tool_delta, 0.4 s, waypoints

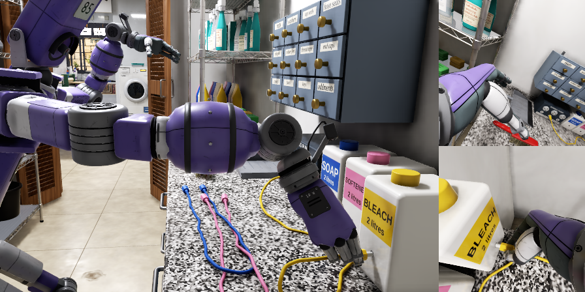R 218 284 514, 51 82 27, 11 26 -96, 6, tips 16 30 124, 16 58 126, 6 45 63, -10 43 55. L -206 -51 1342, 52 51 -68, -80 2 -60, 96, tips 15 12 123, 21 -106 124, 4 -106 125, -13 -107 122. Base. Camera 338, 0 21 98, 100 -2 0

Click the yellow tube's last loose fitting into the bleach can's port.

R512498507501501500494t502518494i504482493m500500500r500500500 L500500500 B500500500
